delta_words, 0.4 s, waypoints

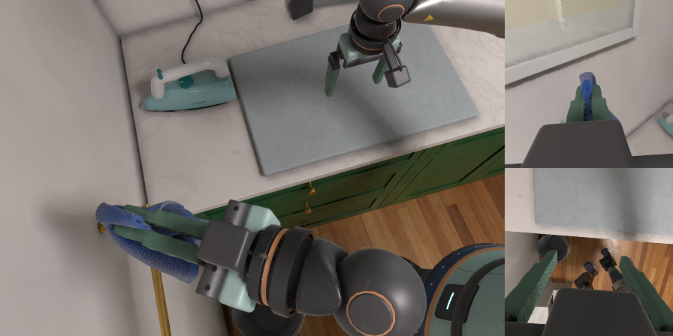R 130 603 394, -2 100 8, 97 0 25, 80. L -148 348 83, -93 22 31, 32 2 95, 6. Camera 1870, -9 93 36, 100 9 0

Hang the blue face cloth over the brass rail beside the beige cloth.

R left 1 near 1 tipaway 0 L left 78 up 11 near 23 tipleft 1 close 1
